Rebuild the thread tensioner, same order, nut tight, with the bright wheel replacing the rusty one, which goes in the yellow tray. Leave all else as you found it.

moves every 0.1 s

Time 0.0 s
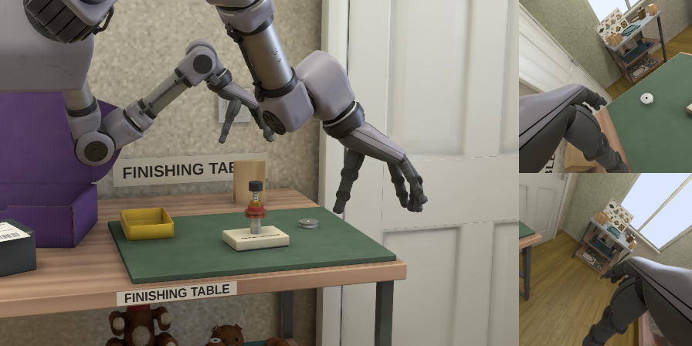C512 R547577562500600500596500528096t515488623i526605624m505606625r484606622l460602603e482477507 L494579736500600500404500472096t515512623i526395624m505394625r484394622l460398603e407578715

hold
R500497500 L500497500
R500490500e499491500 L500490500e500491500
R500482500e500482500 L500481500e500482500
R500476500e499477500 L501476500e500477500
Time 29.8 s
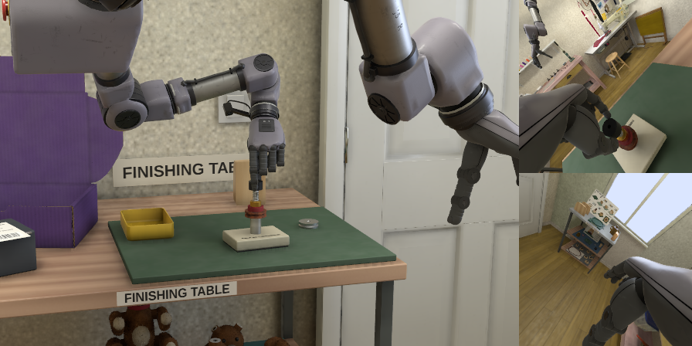C512 R576564499500600500596500527096t515488623i526605624m505606625r484606622l460602603e511464443 L502594678501600498498502600021t515479625i523429626m505456574r489460566l473462559e432551672

hold
hold
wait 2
L500500501500499500500t500495500i500504500
L500500501500498500500t500494500i500505500
L500500500500496500500t500494500i500506500
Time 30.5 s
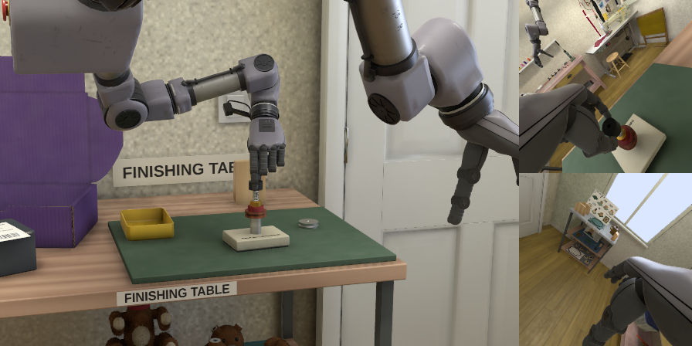C512 R576564499500600500596500527096t515488623i526605624m505606625r484606622l460602603e511464443 L502594679500600497497503600017t515476625i522432626m505456574r489460566l473462559e431551672

L500500500500492500500t500499500i500506500
L500501500500484500500t500497499i500502499
L500501501500474500500t501492498i500505498m500500499
L499501502500461500500t501488497i499508497m500500497r500500497l500500498
L498500502500451500500t502486497i499511497
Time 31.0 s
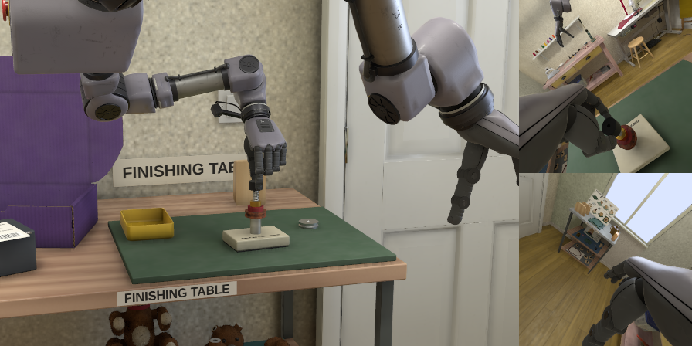C512 R576564499500600500596500527096t515488623i526605624m505606625r484606622l460602603e511464443 L502594679501600498468502595014t514474624i522434625m505456574r489460566l473462559e419546677

L498500501500446500500m500500497r500500497l500500497
L498500501500447499500t504489498m500500497r500500497
L498500500500450499500i499512497m500500497l500500498
L499500498500451499500m500500497r500500497l500500498
L499500497500449499500
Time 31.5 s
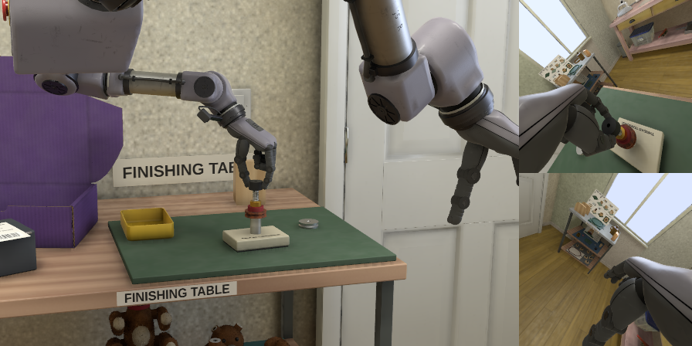C512 R576564499500600501596500527096t515488623i526605624m505606625r484606622l460602603e511464443 L501594680501600499405501530012t513473624i522434626m505456569r489460561l473462556e397536679

L499500498501446499500t504488497m500500497r500499497l500499498
L499500498501443499500
L499500498501443499500t505488497m500500497r500499498l500499498
L499500497501443500500
L500500497501443500500i499510497m500499498r500499499l500499498
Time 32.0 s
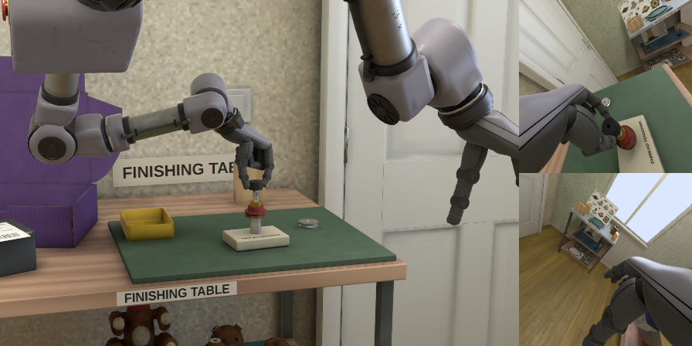C512 R576564499500600500596500527096t515488623i526605624m505606625r484606622l460602603e511464443 L500594680502600501430502429013t513474624i522435626m505456564r488459557l473461553e405566642

L501500497500443500500
L501500496500442501500
L502500496500443501500
L503500496500444501500
L503499497501456501500
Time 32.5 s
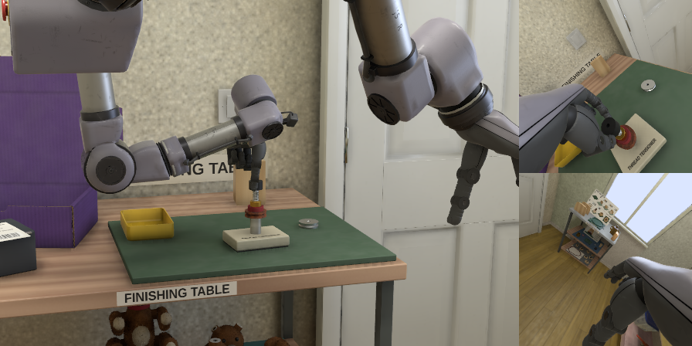C512 R576564499500600500596500527096t515488623i526605624m505606625r484606622l460602603e511464443 L499594679500600502524502403013t513473624i522434626m505455563r488458556l472461551e435573621

L503499498501476501500
Lt506489497i499512496r500499499l500499500
hold
hold
L503499500499501500500t502494499i499506498
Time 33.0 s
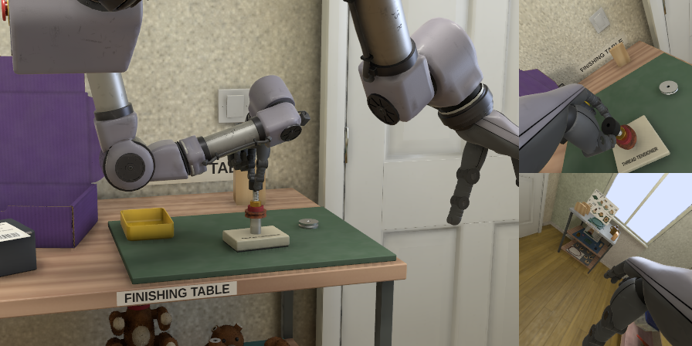C512 R576564499500600500596500527096t515488623i526605624m505606625r484606622l460602603e511464443 L499594679499600503544503410013t514473624i522434625m505455563r488457556l472460551e441572621

L503499500499503500500t499500500i500500501r500501501l500501500
L502499500500506500500i500499500
L502499500500510500500t500501500
L501500500500519500500t501501500i500500499
L500500501500529500500t501502500i500499500
